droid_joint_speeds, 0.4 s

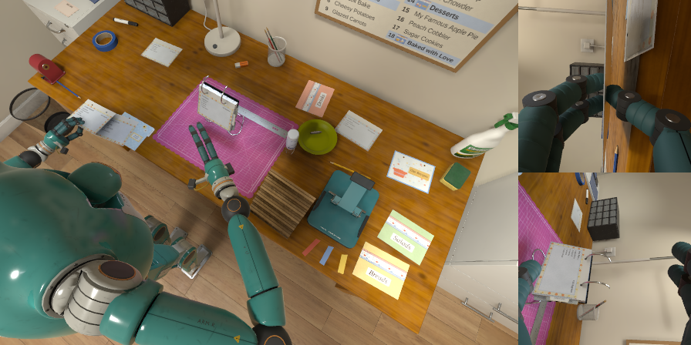R joints 25 81 -36 131 -18 8 94, 397 -123 283, 46 88 -15, 17 8 98, 120, tips 0 -69 145, 12 68 146, -12 68 147. L joints -32 37 7 86 0 46 37, 266 490 35, 98 -18 0, 0 -1 -100, 0, tips 0 8 145, 12 -6 146, -12 -4 146. Torso joints 484. Base. Camera 218 -458 948, 28 20 -94, 55 -83 -1

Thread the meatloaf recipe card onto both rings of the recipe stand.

[0.00, 0.00, 0.00, 0.00, 0.00, 0.00, 0.00, 0.05, 0.000, 0.000, 0.000, 0.000, 0.000, 0.000, 0.000, 0.000, 0.000, -0.16, 0.34, 0.03, 1.02, 0.11, -1.07, 0.25, 1.00, 0.000, 0.000, 0.000, 0.000, 0.000, 0.000, 0.000, 0.000, 0.000, 0.000, 0.000, 0.000, 0.000]
